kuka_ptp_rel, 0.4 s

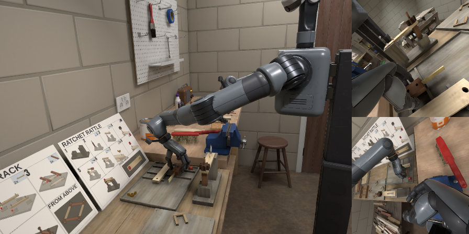R joints 47 65 -64 116 -70 46 -114, 367 31 210, -60 74 -29, 64 23 -73, 23, tips 17 27 123, 25 67 125, 6 67 124, -14 67 121. L joints 53 43 -66 68 97 -101 -137, 514 256 -4, 0 0 -100, 98 19 0, 40, tips 17 -18 123, 26 -75 124, 6 -75 124, -13 -40 66. Torso joints 767. Base. Camera -35 1103 538, 52 -81 -28, -85 -53 -5

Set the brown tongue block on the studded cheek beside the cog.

R: GRIP(23.7)
L: PTP_REL {A1 0.01, A2 -0.05, A3 -0.02, A4 -0.10, A5 -0.02, A6 0.01, A7 -0.05}
L: GRIP(26.9)
L: SET_thumb({thumb_x 0.1, thumb_y -4.8, thumb_z 0.0})
L: SET_index({index_x -0.3, index_y 5.2, index_z 0.0})
L: SET_middle({middle_x 0.0, middle_y 6.8, middle_z 0.0})
